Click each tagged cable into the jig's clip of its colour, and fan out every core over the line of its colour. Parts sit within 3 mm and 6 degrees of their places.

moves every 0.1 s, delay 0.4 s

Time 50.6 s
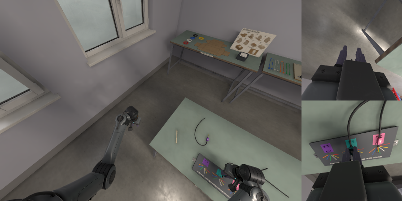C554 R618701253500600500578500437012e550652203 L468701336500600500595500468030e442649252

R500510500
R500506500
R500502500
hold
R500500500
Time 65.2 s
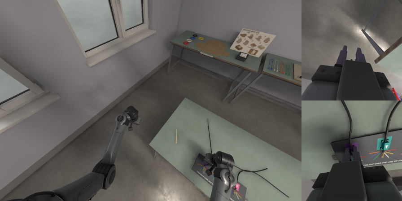C554 R599710269500600500578500437012e550653193 L468701337500600500595500468030e442649252

R499503499
R499499500
hold
R500499500
hold
hold
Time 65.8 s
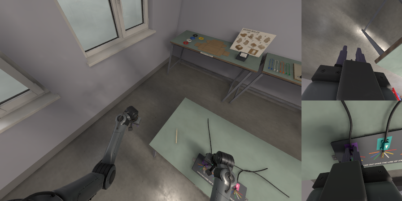C554 R599709269500600500578500437012e550653193 L468701336500600500595500468030e442649252

R500499500500500500518
hold
hold
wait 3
R500497500
R500491500
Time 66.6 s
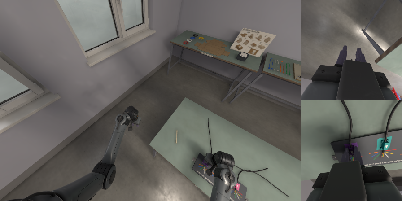C554 R599709269500600500578500437023e550653193 L468701336500600500595500468030e443649252

R497486503500494500500
R492485509500482500500
R488489515500471500500
R485495519499465500500
R483499521499461500500
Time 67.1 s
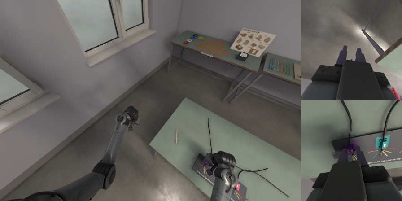C554 R599706269500600500578500438030e550653194 L468701336500600500595500468030e443649252

R483501521500460500500
R483501521500460501500
R483501521500460501500
R484500522500460500500
R484500521500460500500
